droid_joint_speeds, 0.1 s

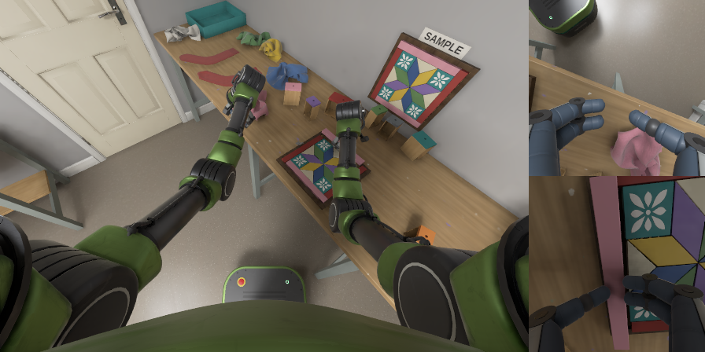R joints 7 28 83 -29 -82 -136, 663 -342 43, -1 -1 -100, -59 81 0, 15, tips 0 -17 129, 12 16 130, -12 15 130. L joints -16 46 62 -37 -92 -117, 732 101 112, 0 0 -100, 59 81 0, 29, tips 0 23 129, 12 -23 131, -12 -23 131. Torso joints 598. Base. Head 0 60. Camera 103 -1 747, 50 0 -87, 0 -100 0

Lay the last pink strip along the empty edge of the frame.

[-0.01, -0.01, -0.03, -0.01, 0.03, 0.02, 1.00, 0.000, 0.000, 0.000, 0.000, 0.000, 0.000, 0.000, 0.000, 0.000, 0.00, 0.00, 0.00, 0.00, 0.00, 0.00, 0.77, 0.000, 0.000, 0.000, 0.000, 0.000, 0.000, 0.000, 0.000, 0.000, 0.000, 0.000, 0.000, 0.00, 0.00, 0.00]
